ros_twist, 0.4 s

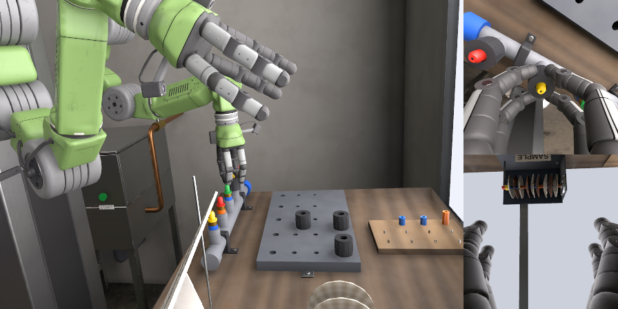R 567 -362 368, 82 0 -57, 0 100 0, 126, tips 18 -74 147, 18 74 147, -18 74 147, -18 -74 147. L 389 141 84, 0 0 -100, 47 -88 0, 8, tips 19 12 146, 18 -12 146, -18 -11 145, -18 13 146. Base. Camera 613 -795 409, -22 94 -26, 97 20 -10

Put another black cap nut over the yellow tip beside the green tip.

right_twist: {linear: {x: 0.000, y: 0.000, z: 0.000}, angular: {x: 0.00, y: 0.00, z: 0.00}}
right_gripper: {position: 0.126}
right_thumb: {thumb_x: 0.000, thumb_y: 0.000, thumb_z: 0.000}
right_index: {index_x: 0.000, index_y: 0.000, index_z: 0.000}
right_middle: {middle_x: 0.000, middle_y: 0.000, middle_z: 0.000}
right_ring: {ring_x: 0.000, ring_y: 0.000, ring_z: 0.000}
left_twist: {linear: {x: 0.001, y: 0.001, z: -0.001}, angular: {x: 0.00, y: 0.00, z: -1.57}}
left_gripper: {position: 0.000}
left_thumb: {thumb_x: 0.000, thumb_y: -0.003, thumb_z: -0.003}
left_index: {index_x: 0.000, index_y: 0.000, index_z: 0.000}
left_middle: {middle_x: 0.000, middle_y: 0.000, middle_z: 0.000}
left_ring: {ring_x: 0.000, ring_y: 0.000, ring_z: 0.000}
cmd_vel: {linear: {x: 0.000, y: 0.000}, angular: {z: 0.000}}
